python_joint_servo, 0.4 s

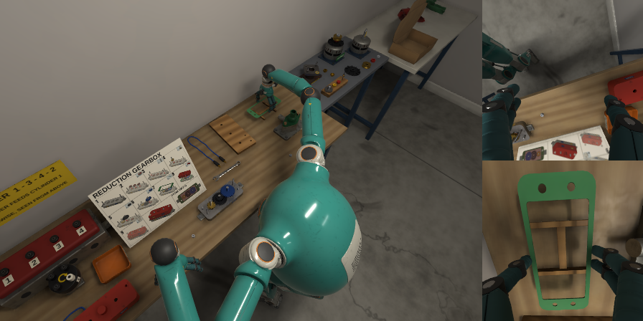R joints 99 96 -87 57 -70 82 -1, 488 -641 50, 0 1 -100, -96 28 1, 89, tips 0 -56 145, 12 50 146, -12 50 146. L joints 135 125 -82 131 -62 106 89, 297 397 198, -1 0 -100, 62 78 -1, 126, tips 0 74 146, 12 -73 147, -12 -73 147. Torso joints 385. Base. Camera 10 514 1195, 28 -52 -81, -87 -50 2
right.servo_j([1.729, 1.670, -1.524, 0.988, -1.216, 1.433, -0.025])
right.gripper.move(0.089)
right.move_thumb(0.000, -0.056, 0.145)
right.move_index(0.012, 0.050, 0.146)
right.move_middle(-0.012, 0.050, 0.146)
left.servo_j([2.355, 2.188, -1.427, 2.281, -1.089, 1.843, 1.548])
left.gripper.move(0.126)
left.move_thumb(0.000, 0.074, 0.146)
left.move_index(0.012, -0.073, 0.147)
left.move_middle(-0.012, -0.073, 0.147)
torso.move(0.385)
base.move(0.000, 0.000, 0.000)

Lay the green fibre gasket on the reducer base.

right.servo_j([1.770, 1.772, -1.487, 1.251, -1.256, 1.448, 0.026])
right.gripper.move(0.074)
right.move_thumb(0.000, -0.051, 0.146)
right.move_index(0.012, 0.047, 0.147)
right.move_middle(-0.012, 0.046, 0.146)
left.gripper.move(0.108)
left.move_thumb(0.000, 0.063, 0.146)
left.move_index(0.012, -0.062, 0.147)
left.move_middle(-0.012, -0.062, 0.147)
